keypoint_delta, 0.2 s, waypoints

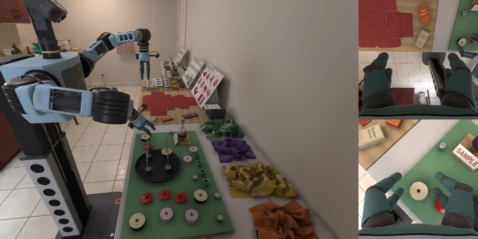R -170 508 813, 35 82 45, 79 0 -62, 64, tips 19 -40 131, 19 40 131, -19 40 131, -19 -40 131. L -204 274 1074, 0 100 0, 14 0 -99, 112, tips 19 66 131, 19 -66 131, -19 -66 131, -19 66 131. Base. Camera 1444, 1 48 88, 100 -2 0

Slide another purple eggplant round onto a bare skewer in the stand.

R499511499497500504505500499t500500500i500500500m500500500r500500500 L500500500 B500500500
